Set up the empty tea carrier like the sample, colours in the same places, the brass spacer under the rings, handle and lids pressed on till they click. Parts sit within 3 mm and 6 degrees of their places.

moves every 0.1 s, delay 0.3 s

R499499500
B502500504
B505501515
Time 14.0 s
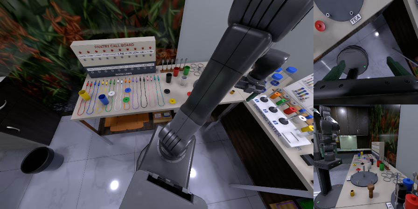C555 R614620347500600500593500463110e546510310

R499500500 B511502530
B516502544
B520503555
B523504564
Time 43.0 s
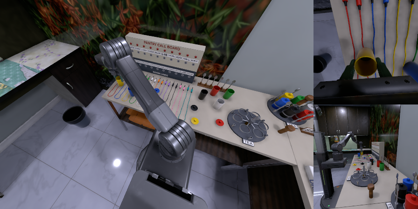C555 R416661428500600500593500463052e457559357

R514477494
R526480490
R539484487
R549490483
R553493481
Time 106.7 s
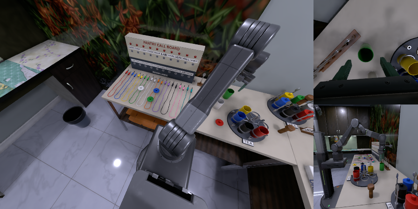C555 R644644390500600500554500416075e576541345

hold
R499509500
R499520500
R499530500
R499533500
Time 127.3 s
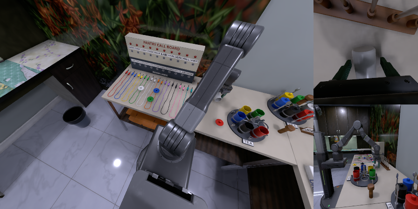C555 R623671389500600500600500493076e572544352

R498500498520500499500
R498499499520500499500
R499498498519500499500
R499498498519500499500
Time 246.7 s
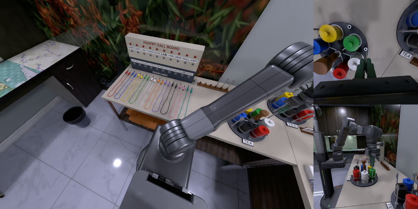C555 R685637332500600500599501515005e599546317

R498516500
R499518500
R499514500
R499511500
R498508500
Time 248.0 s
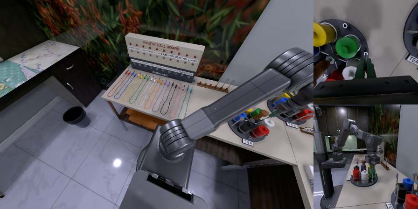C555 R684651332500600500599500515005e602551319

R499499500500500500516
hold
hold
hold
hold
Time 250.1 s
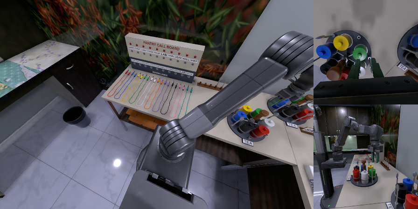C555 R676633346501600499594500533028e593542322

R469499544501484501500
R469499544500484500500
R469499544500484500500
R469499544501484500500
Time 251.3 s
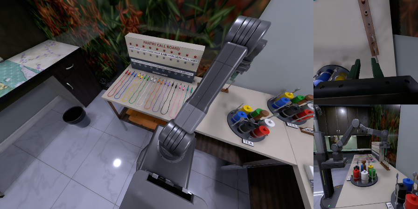C555 R638633402500600499551500586028e571540348

R493499508
hold
R499499499
hold
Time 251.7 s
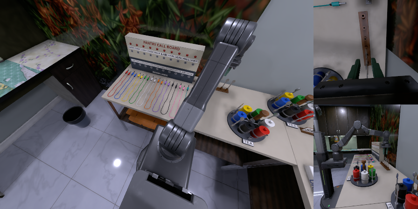C555 R629633415500600499535500594028e567543354

hold
hold
hold
R500499499
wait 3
R500510499
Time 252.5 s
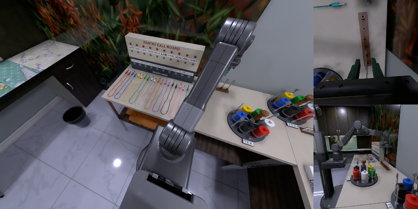C555 R629633416500600500535500594028e566543355

R501522499
R501532499
R500535499501499500500
R499531499
R499521499
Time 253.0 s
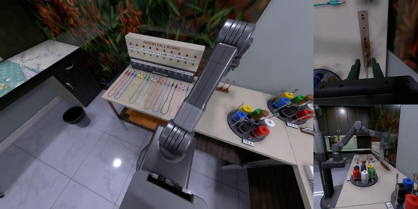C555 R630638416500600499535500594028e568545356

R499510499
hold
hold
R499498500500500500472
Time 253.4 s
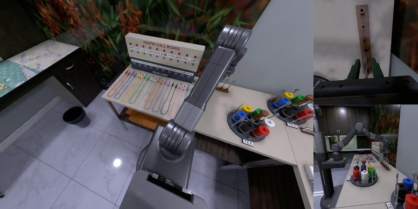C555 R630651415500600500534500594028e570550359

R499499500
hold
R499499499
hold
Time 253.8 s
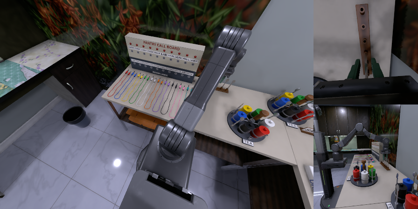C555 R630652415500600500534500594028e570550359

hold
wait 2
R499489499
R499478499500501500500
R499473499500502500500
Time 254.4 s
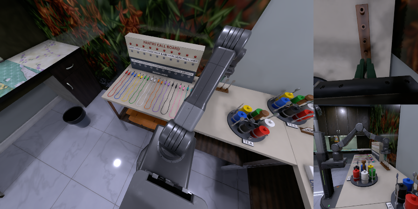C555 R630652415500600500534500594005e570550359

R499474498500504500500
R500479493500509500500
R501486488500515500500
R501492485500519500500
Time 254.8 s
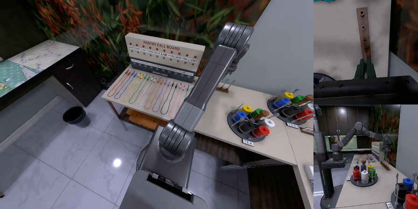C555 R630645415500600500536500593005e569547357

R500493484500519500500
R500495483500519500500
R500496483500519500500
R501496483500519500500
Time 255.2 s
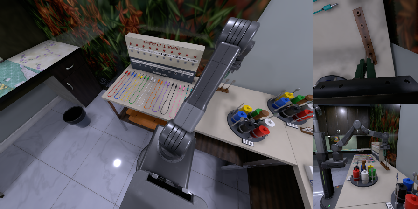C555 R630638410500600500557500582005e568542353

R501497483500518500500
R500497483499518500500
R500498483499519500500
R501497483500519500500
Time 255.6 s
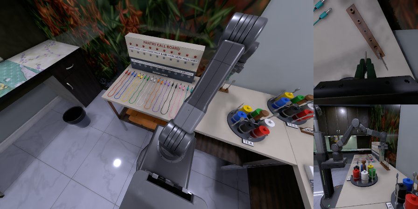C555 R631637403500600501578500563005e567538349

R501497483500519500500
R501498483500519500500
R501498484500518500500
R502497483500518500500
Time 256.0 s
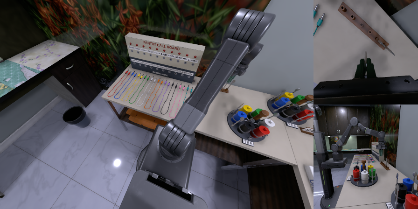C555 R632636396500600500592500538005e567535345

R503497483500519500500
R504498484500519500500
R504498484500519500500
R505498484500519500500
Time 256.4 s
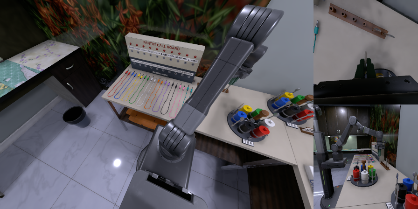C555 R633635389500600500599500510005e567532341

R505497484500518499500
R506498484500518499500
R507498485500519500500
R508498486500519500500
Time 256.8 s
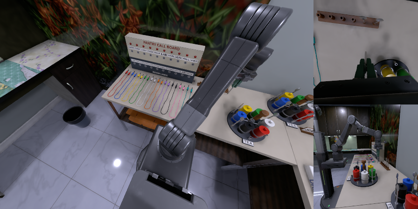C555 R635635383500600500599500485005e568530338

R508497486500519500500
R508497486500519500500
R509498487500518500500
R511498487500518500500
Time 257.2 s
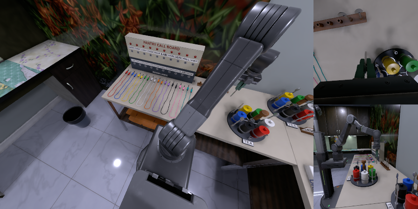C555 R639634376500600500589500455005e570529334

R511498488500519500500
R511498488500519499500
R511498489500519499500
R511498490500518500500
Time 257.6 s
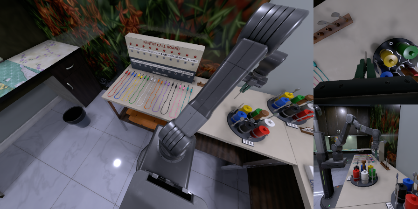C555 R644634370500600500573500431005e572530332

R512499490500518500500
R513499490500519500500
R513498490500519500500
R513498490500519500500
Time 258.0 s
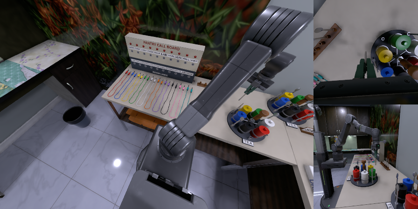C555 R649633366500600500551500414005e575530330

R512499491500519499500
R513499491500518499500
R513499490500518500500
R513499490500519500500
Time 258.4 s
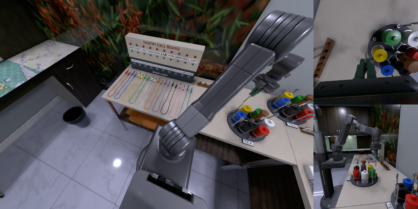C555 R655633362500600500523500403005e579532329

R512500491500519500500
R512501491500519499500
R512503491500518499500
R510505492500517500500
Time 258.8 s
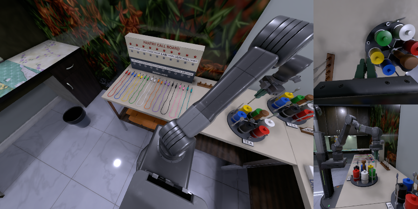C555 R661633358500600500495500400005e582535328

R507507494500515500500
R503505497500509500500
hold
hold
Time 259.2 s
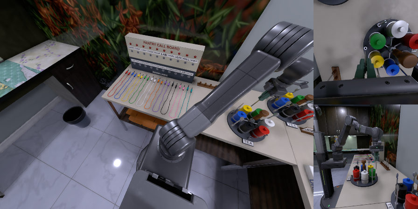C555 R666635354500600499469499405005e586538327

hold
hold
hold
R498498500
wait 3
R499508500501501499500
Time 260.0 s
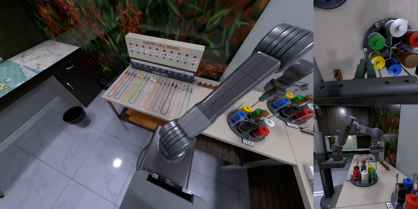C555 R667636354500600499464499407005e587539327

R499517500
R498519500
R498515500
R498511499
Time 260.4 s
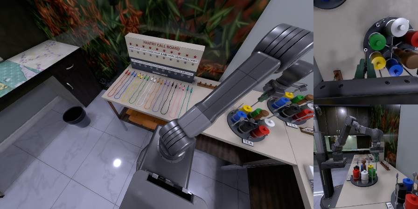C555 R667639354501600500463500407005e587539327

R499508499
R499508499
R499509500
R499510500
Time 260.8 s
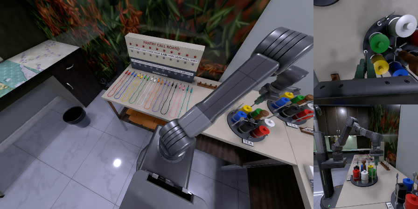C555 R667645354501600500463500407005e589541328

R498510499
R498506499
hold
hold
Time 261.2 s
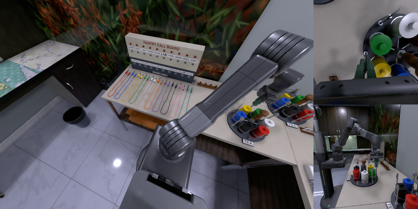C555 R667650354501600500463500407005e591543329

R499499500
R499500500500500500516
hold
hold
hold
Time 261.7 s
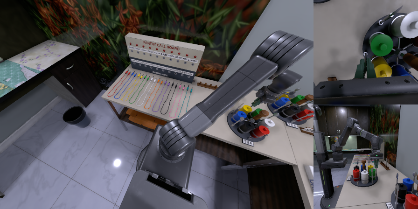C555 R667651354501600500463500407005e591544329

hold
hold
hold
hold
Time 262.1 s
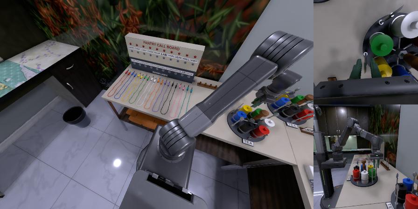C555 R667651355501600500463500407021e591544329

hold
R499488499
R499477499
R499468500
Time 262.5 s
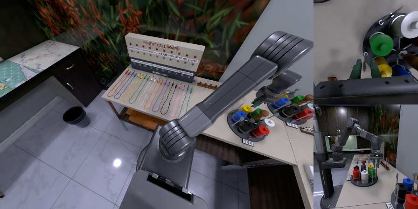C555 R667651355501600500463500407021e591544329

R498466501
R496470509
R493479519500500500507
R489488534
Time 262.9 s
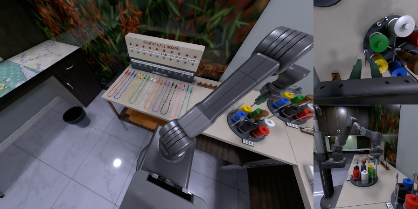C555 R667641355501600500463501407021e589541328

R486493545
R483497551500499501500
R483498552
R483499552
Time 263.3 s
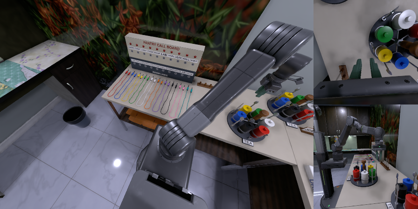C555 R665634363501600500463501407021e585539331

R483499551
R484499549500499500500
R485499545
R488499534
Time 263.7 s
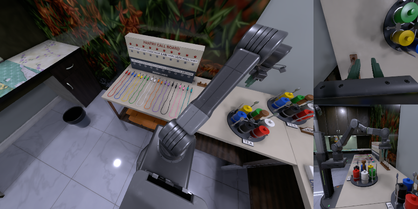C555 R657633389500600500464500407028e582544342

R492499522
R496499511
hold
hold
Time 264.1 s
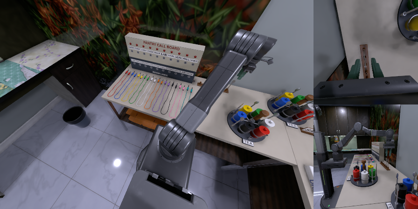C555 R652633405500600499465499406028e580551351

hold
hold
R497509499
R496521499
